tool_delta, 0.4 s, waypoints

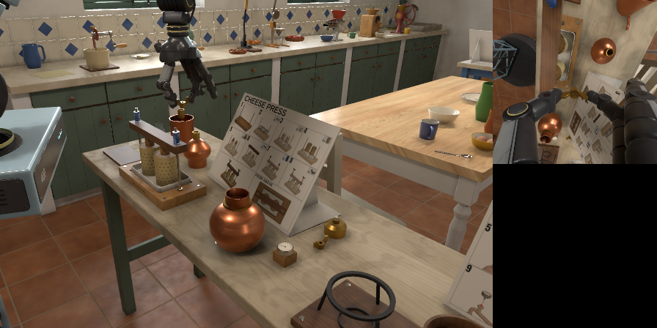R -187 301 1125, 1 100 0, 67 0 74, 43, tips 0 -35 176, 30 101 174, 0 31 178, -30 98 175. Camera 580, 0 42 91, 100 0 0

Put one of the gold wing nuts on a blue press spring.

R614462509501500502485t500510497i500506496m500485495r500500500
